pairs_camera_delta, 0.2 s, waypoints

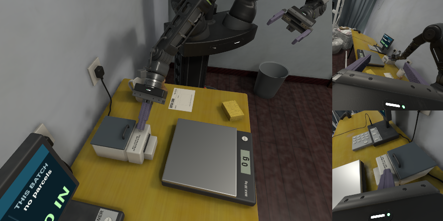R -89 56 713, -27 96 1, -92 -27 27, 0. L 450 -307 771, -75 53 -39, -64 -72 27, 110. Camera 645, -1 -69 -72

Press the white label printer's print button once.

R: position x=+0 y=+0 z=+0 rotation rx=+0.9 ry=+0.1 rz=-0.2 | L: position x=+0 y=+0 z=+0 rotation rx=+0.0 ry=+0.1 rz=+0.0
